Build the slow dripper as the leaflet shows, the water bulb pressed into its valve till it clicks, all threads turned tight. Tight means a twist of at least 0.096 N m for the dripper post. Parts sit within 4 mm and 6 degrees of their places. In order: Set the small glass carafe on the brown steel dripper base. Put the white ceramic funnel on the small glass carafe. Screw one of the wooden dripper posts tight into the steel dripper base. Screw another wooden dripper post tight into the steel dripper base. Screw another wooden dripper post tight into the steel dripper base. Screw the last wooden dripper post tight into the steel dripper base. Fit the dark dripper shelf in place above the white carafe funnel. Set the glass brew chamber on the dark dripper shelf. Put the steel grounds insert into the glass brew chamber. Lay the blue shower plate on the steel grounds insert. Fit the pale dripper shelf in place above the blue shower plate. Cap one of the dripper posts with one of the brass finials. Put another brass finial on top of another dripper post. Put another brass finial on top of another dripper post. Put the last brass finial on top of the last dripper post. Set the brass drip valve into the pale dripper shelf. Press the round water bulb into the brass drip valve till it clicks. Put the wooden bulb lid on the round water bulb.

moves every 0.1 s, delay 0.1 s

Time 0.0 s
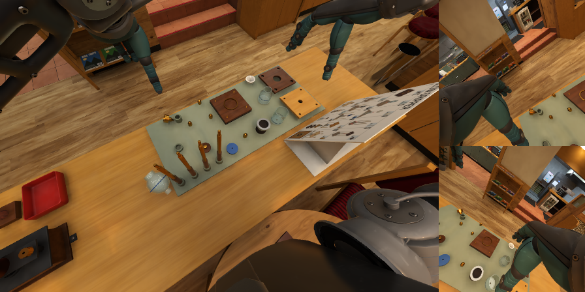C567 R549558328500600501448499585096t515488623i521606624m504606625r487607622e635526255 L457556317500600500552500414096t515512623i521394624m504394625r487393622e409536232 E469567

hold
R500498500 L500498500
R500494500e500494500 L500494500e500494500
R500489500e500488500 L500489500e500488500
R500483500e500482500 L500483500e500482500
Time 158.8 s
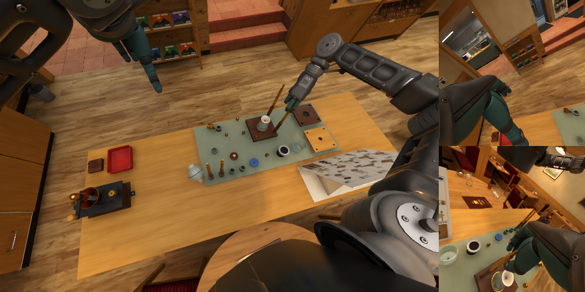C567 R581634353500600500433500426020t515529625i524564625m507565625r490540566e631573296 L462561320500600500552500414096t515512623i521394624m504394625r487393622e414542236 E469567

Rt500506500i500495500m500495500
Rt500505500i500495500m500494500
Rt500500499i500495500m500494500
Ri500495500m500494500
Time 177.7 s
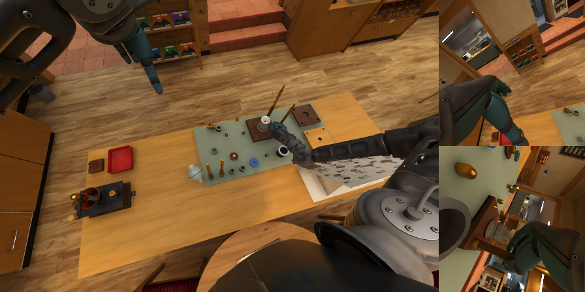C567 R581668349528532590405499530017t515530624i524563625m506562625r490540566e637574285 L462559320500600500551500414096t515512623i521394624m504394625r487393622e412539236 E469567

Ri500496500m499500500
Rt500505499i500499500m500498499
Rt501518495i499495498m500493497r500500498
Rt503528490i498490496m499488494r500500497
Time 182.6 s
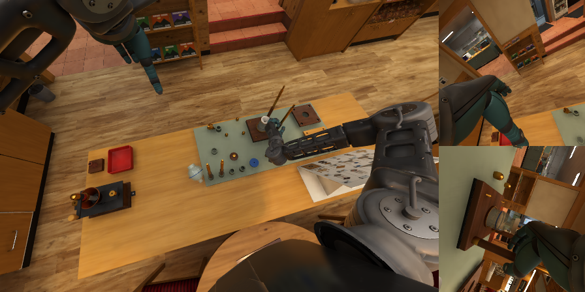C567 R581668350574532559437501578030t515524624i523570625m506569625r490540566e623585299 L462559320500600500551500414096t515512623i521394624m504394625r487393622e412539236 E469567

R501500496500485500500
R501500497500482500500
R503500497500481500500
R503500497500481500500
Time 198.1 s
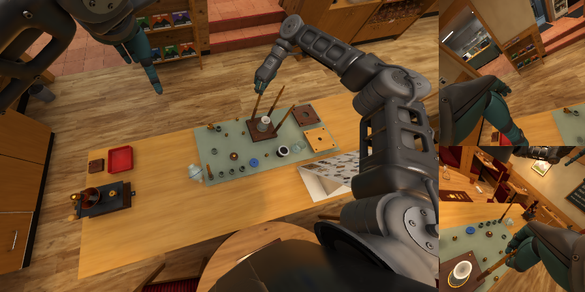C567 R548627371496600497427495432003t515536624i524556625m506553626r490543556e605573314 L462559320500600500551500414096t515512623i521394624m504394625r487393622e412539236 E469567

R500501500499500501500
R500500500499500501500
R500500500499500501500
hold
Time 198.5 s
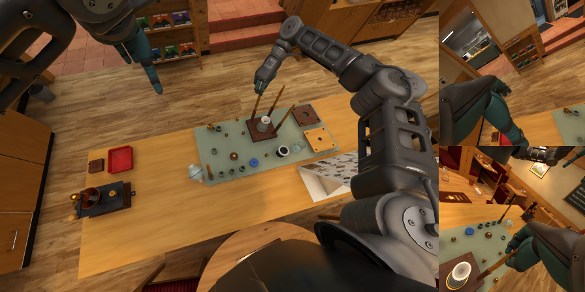C567 R548628371494600496427493432003t515536624i524556625m506553626r490543556e604573314 L462559320500600500551500414096t515512623i521394624m504394625r487393622e412539236 E469567

hold
hold
Rt502511497m500496498
hold
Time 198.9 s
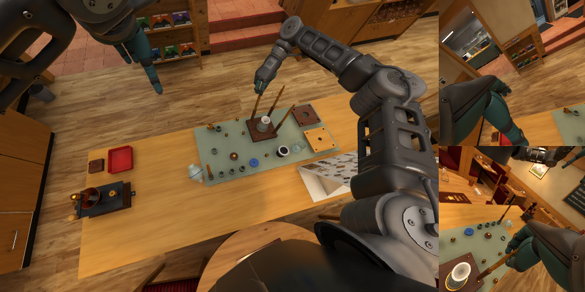C567 R548628371494600495427492432003t515536624i524556625m506553626r490543556e604573314 L462559320500600500551500414096t515512623i521394624m504394625r487393622e412539236 E469567

hold
hold
hold
hold
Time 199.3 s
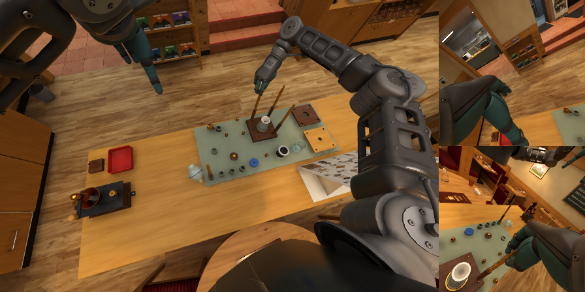C567 R548628371494600495427492432003t515537624i524556625m506553626r490543556e604573314 L462559320500600500551500414096t515512623i521394624m504394625r487393622e412539236 E469567

hold
hold
R500500502i498492497
R500500503
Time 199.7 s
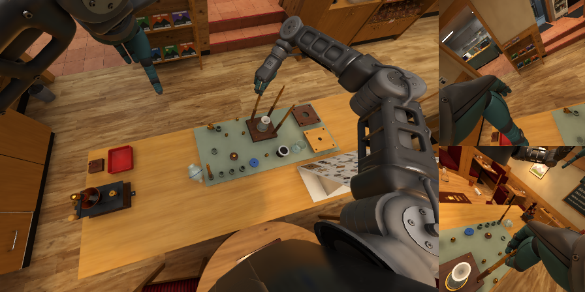C567 R548628371494600495427492432003t515537624i524556625m506553626r490543556e604573314 L462559320500600500551500414096t515512623i521394624m504394625r487393622e412539236 E469567

R500500503
R500500503
R500500503
hold
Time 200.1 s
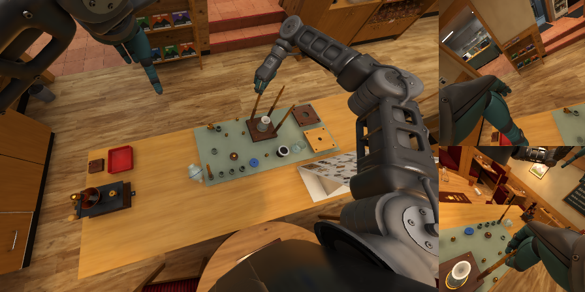C567 R548628372494600495427492432003t515536624i525556625m506553626r490543556e603574315 L462559320500600500551500414096t515512623i521394624m504394625r487393622e412539236 E469567

R500499501
R500499501
hold
hold
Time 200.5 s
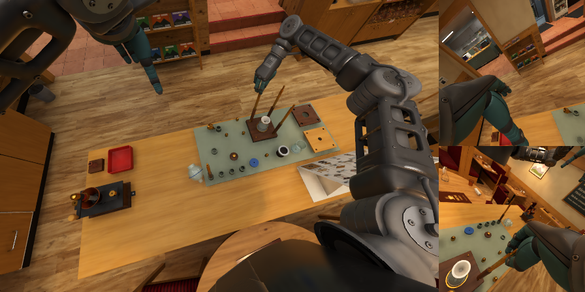C567 R548628373494600495427492432003t515536624i525556625m506553626r490543556e602574315 L462559320500600500551500414096t515512623i521394624m504394625r487393622e412539236 E469567

hold
hold
hold
hold
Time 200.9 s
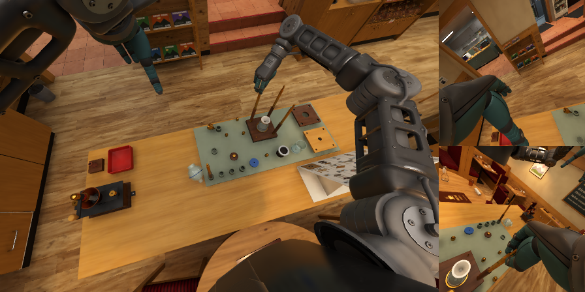C567 R548628373494600495427492432003t515536624i525556625m506553626r490543556e602574315 L462559320500600500551500414096t515512623i521394624m504394625r487393622e412539236 E469567

hold
hold
hold
R500501501
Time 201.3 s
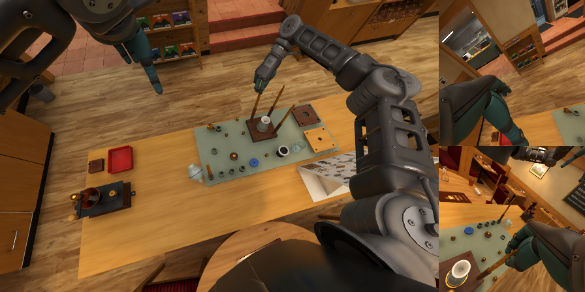C567 R548628373494600495427492432003t515536624i525556625m506553626r490543556e602574315 L462559320500600500551500414096t515512623i521394624m504394625r487393622e412539236 E469567

R501502501
R501503501
R501504501
R500504501t503511496i497492497m500497498
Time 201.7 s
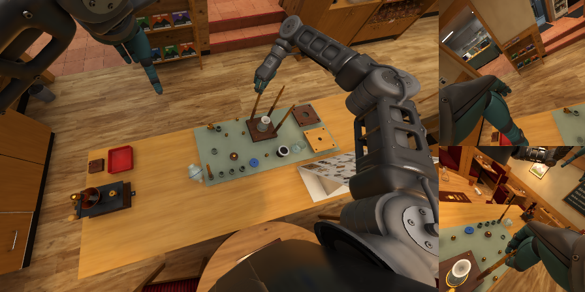C567 R549628373494600495427492432003t515536624i525556625m506553626r490543556e602574315 L462559320500600500551500414096t515512623i521394624m504394625r487393622e412539236 E469567

R500504500
R500503500
R500502500
hold
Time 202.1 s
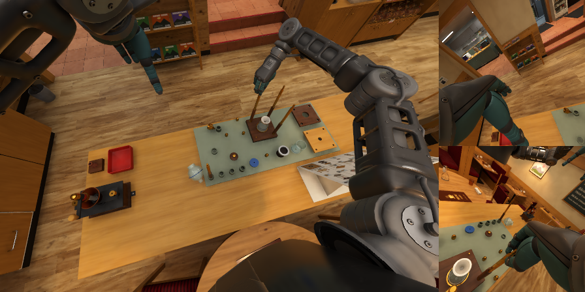C567 R549630373494600495427492432004t516536624i523557625m507553625r490543556e601575315 L462559320500600500551500414096t515512623i521394624m504394625r487393622e412539236 E469567

hold
hold
R500500497t501514495i498490496m500496498
R499500494t501515495
R499503494
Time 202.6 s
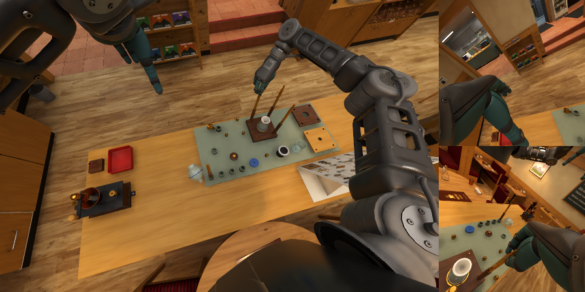C567 R549630373494600495427492432004t516536624i523557625m507553625r490543556e602575315 L462559320500600500551500414096t515512623i521394624m504394625r487393622e412539236 E469567

R500504497500503500500
R501503499500521499500e523496489
R501501500501540498500
R502501499501550498500
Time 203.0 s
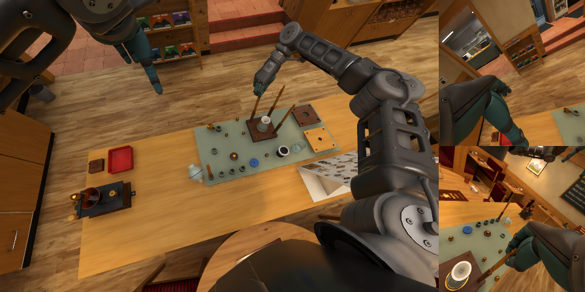C567 R548631371494600496419493442003t516537624i524557625m507554625r490543556e607574312 L462559320500600500551500414096t515512623i521394624m504394625r487393622e412539236 E469567

R502501499501551498500
R501501500501548498500
R501501500500545498500
R501501500500542498500
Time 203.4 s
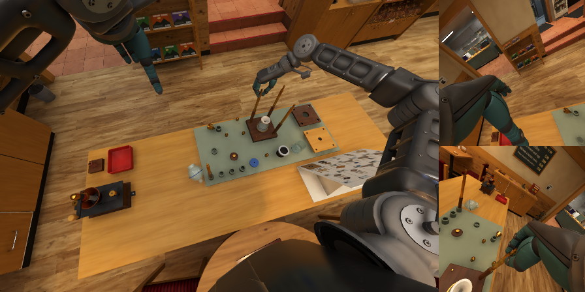C567 R549631371496600500400496509003t516537624i524557625m507554625r490543556e625571300 L462559320500600500551500414096t515512623i521394624m504394625r487393622e412539236 E469567

R501501500500539498500
R501501500500536499500
R501501500499536499500
R501501500499536499500
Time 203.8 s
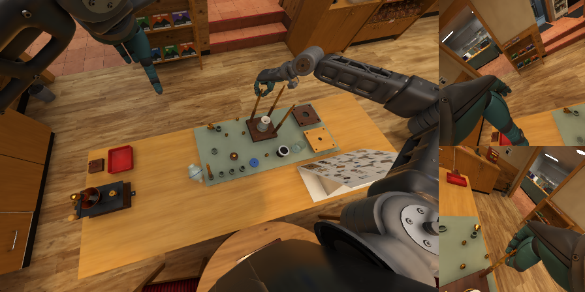C567 R549631371498600501421498561003t516537624i524557625m507554625r490543556e631570293 L462559320500600500551500414096t515512623i521394624m504394625r487393622e412539236 E469567

R501501500500536499500
R501501500500539500500
R501501500500543500500
R501501499500546500500e484500519
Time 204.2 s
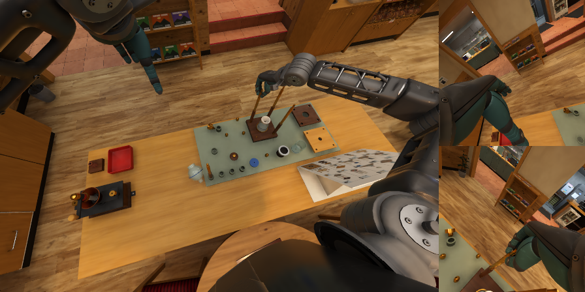C567 R549631370499600500463499593003t516537624i524557625m507554625r490543556e631570293 L462559320500600500551500414096t515512623i521394624m504394625r487393622e412539236 E469567

R501501499500549499500
R501501500500551499500
R500501499500552499500
R500500499500552500500
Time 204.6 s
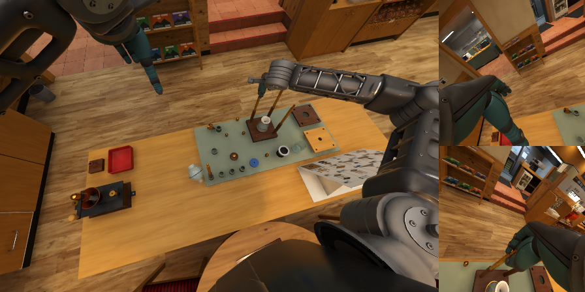C567 R549632370498600500531500595003t516537624i524557625m507553625r490543556e622571303 L462559320500600500551500414096t515512623i521394624m504394625r487393622e412539236 E469567

R500500500500552500500t500515495i498489496m499497499e459503526
R500500500500552499500
R500500500499552499500
R500501499499540500500
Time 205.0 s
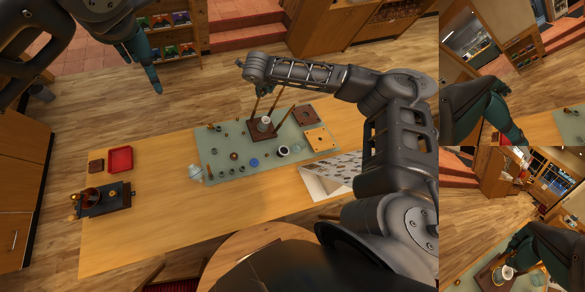C567 R549632370498600501588501547003t514536624i524555625m506554625r490543556e605573313 L462559320500600500551500414096t515512623i521394624m504394625r487393622e413539236 E469567

R500500499500520499500t504515495i498491497m500496499
hold
R501501499500500500500
R501501499
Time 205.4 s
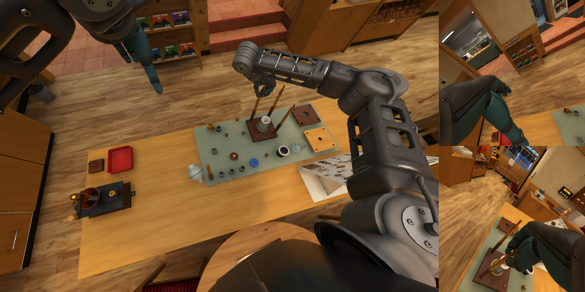C567 R548632370499600501599501512003t514536624i524556625m506553626r490543556e597575317 L462559320500600500551500414096t515512623i521394624m504394625r487393622e413539236 E469567

Rt502508498i498495498m500498499
Rt499500500i500501500m500501500
Rt500498500i500502500m500503500
Rt500496500i500504500m500505500
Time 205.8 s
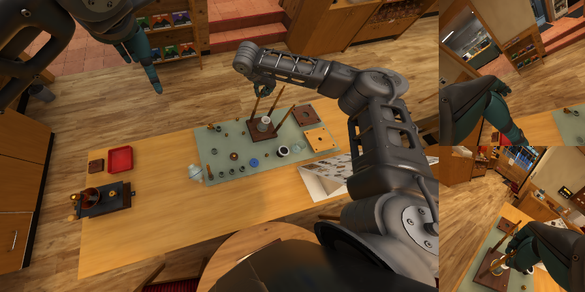C567 R548632370499600501599501512005t514535625i524557625m506554626r490543556e598575317 L462559320500600500551500414096t515512623i521394624m504394625r487393622e413539236 E469567

R500500500500487500500t500493500i500507500m500511500r500499502
R500500501500466500500t501493500i500507500m500509500r500499505
R501499501500450500500t501497500i500504500r500499506e536491484
R502500500500445500500t501500500m500501500r500499506
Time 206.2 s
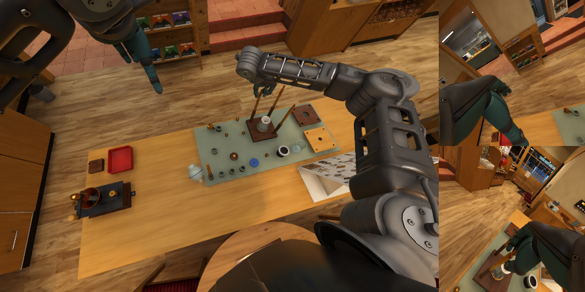C567 R549632370499600500590501543021t514528625i524564625m506564626r490542559e602574315 L462559320500600500551500414096t515512623i521394624m504394625r487393622e413539236 E469567

R501499501500444501500r500499505
R500500500499444501500t500501500r500499504
R500500500500444501500
R501500500500444501500
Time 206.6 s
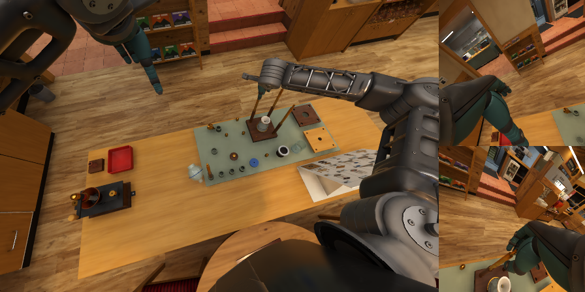C567 R549632370499600499531501595021t515529625i524564625m506564626r490540565e619572305 L462559320500600500551500414096t515512623i521394624m504394625r487393622e412539236 E469567

R501500501500448501500
R501499501500454501500
R500499501500458501500
R500500501500461501500
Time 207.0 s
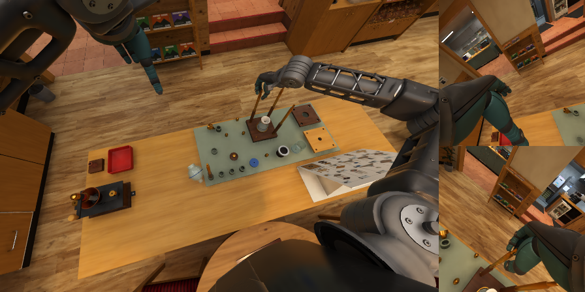C567 R549632370500600500460500591020t515529625i524564625m506564626r490540566e630570294 L462559320500600500551500414096t515512623i521394624m504394625r487393622e412539236 E469567

R500500502500463501500
R500499502500464501500
R500499501500463500500
R500500500500462500500
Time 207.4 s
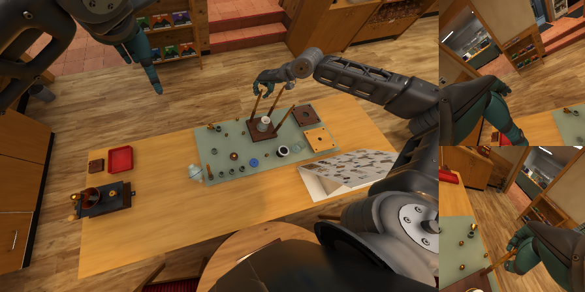C567 R549631371499600500418499558020t515529625i524564625m506564626r490540566e631570293 L462559320500600500551500414096t515512623i521394624m504394625r487393622e412539236 E469567

R499500500500461501500e485501517
R499500501500457501500
R499499501500451500500
R499501500500447500500e461506532
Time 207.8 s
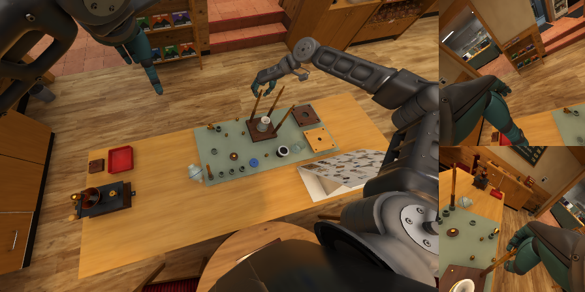C567 R549632371499600500400499502020t515529625i524564625m506564626r490540566e625571300 L462560320500600500551500414096t515512623i521394624m504394625r487393622e412539236 E469567

R499500500500445500500
R499499501500444500500
R499500500500444499500e448502526
R499500499500458499500
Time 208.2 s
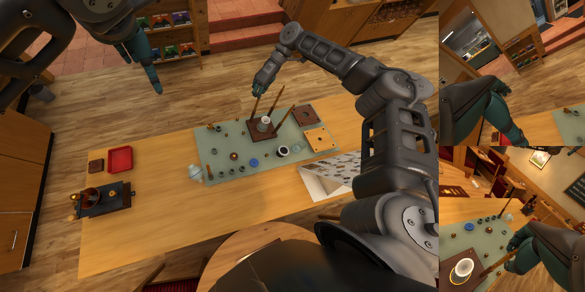C567 R549631371498600500429499429020t515529625i524564625m506564626r490540566e607573312 L462559320500600500551500414096t515512623i521394624m504394625r487393622e412539236 E469567

R500499500500480499500
hold
R501501500500499499500
hold
